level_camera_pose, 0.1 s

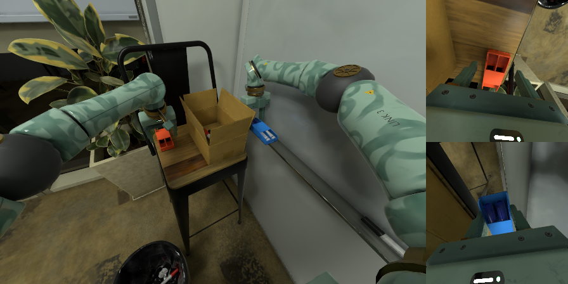R 183 362 516, 13 97 -18, 92 -5 38, 55. L -195 367 428, -8 98 17, -90 0 -44, 82. Base. Head -21 43. Camera 1203, 0 68 73, 100 0 0
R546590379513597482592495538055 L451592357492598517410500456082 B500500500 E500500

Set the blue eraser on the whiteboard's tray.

R547592380516597483592491538044
